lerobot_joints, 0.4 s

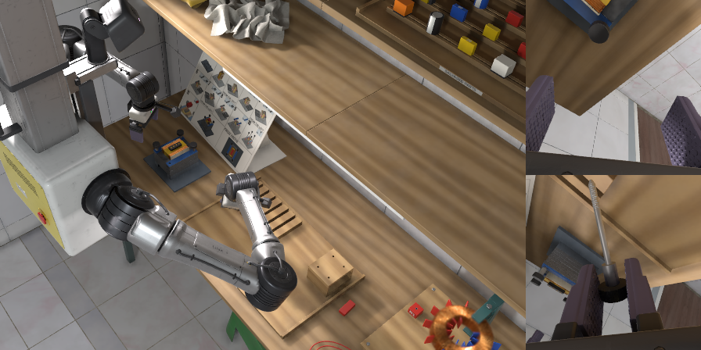R joints 48 55 -70 125 68 -58 110, 411 -149 135, 15 52 -84, -68 -57 -47, 22. L joints 75 49 -86 134 78 -98 23, 362 195 208, -1 12 -99, -88 -47 -5, 94. Torso joints 387. Base. Camera -344 -1048 1544, 47 47 -74, 73 -68 3
{"right_j1.pos": 48.1, "right_j2.pos": 54.8, "right_j3.pos": -69.9, "right_j4.pos": 124.7, "right_j5.pos": 68.0, "right_j6.pos": -58.3, "right_j7.pos": 109.7, "right_grip.pos": 24, "left_j1.pos": 75.3, "left_j2.pos": 48.7, "left_j3.pos": -86.2, "left_j4.pos": 133.7, "left_j5.pos": 77.8, "left_j6.pos": -98.4, "left_j7.pos": 22.9, "left_grip.pos": 100, "t1.pos": 386.8, "forward.pos": 0.0, "left.pos": 0.0, "turn_left.pos": 0.0}

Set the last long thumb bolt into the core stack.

{"right_j1.pos": 45.9, "right_j2.pos": 46.4, "right_j3.pos": -67.1, "right_j4.pos": 124.7, "right_j5.pos": 67.5, "right_j6.pos": -54.9, "right_j7.pos": 126.7, "right_grip.pos": 0, "left_j1.pos": 71.6, "left_j2.pos": 47.9, "left_j3.pos": -85.4, "left_j4.pos": 134.8, "left_j5.pos": 78.0, "left_j6.pos": -96.6, "left_j7.pos": 39.8, "left_grip.pos": 100, "t1.pos": 386.7, "forward.pos": 0.1, "left.pos": 0.0, "turn_left.pos": 0.0}
